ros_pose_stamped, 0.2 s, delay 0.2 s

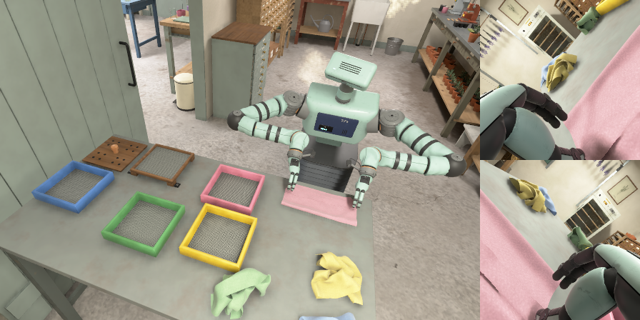R 524 -126 41, 33 0 -95, 94 8 32, 38, tips 12 14 104, 18 65 105, 3 64 106. L 524 135 40, 33 0 -94, -94 9 -33, 38, tips 13 -14 104, 18 -65 106, 4 -65 105. Base. Camera 1404 -91 858, -74 -22 -63, -32 94 4
right_pose: {position: {x: 0.5240, y: -0.1256, z: 0.0408}, orientation: {x: 0.667, y: 0.726, z: 0.112, w: 0.121}}
right_gripper: {position: 0.0378}
right_thumb: {thumb_x: 0.0124, thumb_y: 0.0141, thumb_z: 0.1043}
right_index: {index_x: 0.0180, index_y: 0.0647, index_z: 0.1054}
right_middle: {middle_x: 0.0030, middle_y: 0.0641, middle_z: 0.1057}
left_pose: {position: {x: 0.5240, y: 0.1346, z: 0.0399}, orientation: {x: -0.667, y: 0.727, z: -0.112, w: 0.123}}
left_gripper: {position: 0.0377}
left_thumb: {thumb_x: 0.0127, thumb_y: -0.0143, thumb_z: 0.1043}
left_index: {index_x: 0.0177, index_y: -0.0646, index_z: 0.1056}
left_middle: {middle_x: 0.0037, middle_y: -0.0646, middle_z: 0.1052}
base: {forward: 0.0000, left: 0.0000, turn_left: 0.000}

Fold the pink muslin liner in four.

right_pose: {position: {x: 0.5174, y: -0.1306, z: 0.0668}, orientation: {x: 0.617, y: 0.781, z: 0.063, w: 0.078}}
right_gripper: {position: 0.0377}
right_thumb: {thumb_x: 0.0125, thumb_y: 0.0140, thumb_z: 0.1044}
right_index: {index_x: 0.0179, index_y: 0.0650, index_z: 0.1054}
right_middle: {middle_x: 0.0030, middle_y: 0.0643, middle_z: 0.1057}
left_pose: {position: {x: 0.5174, y: 0.1379, z: 0.0669}, orientation: {x: -0.619, y: 0.779, z: -0.064, w: 0.078}}
left_gripper: {position: 0.0379}
left_thumb: {thumb_x: 0.0129, thumb_y: -0.0142, thumb_z: 0.1043}
left_index: {index_x: 0.0174, index_y: -0.0641, index_z: 0.1054}
left_middle: {middle_x: 0.0038, middle_y: -0.0646, middle_z: 0.1057}
base: {forward: 0.0000, left: 0.0001, turn_left: 0.000}
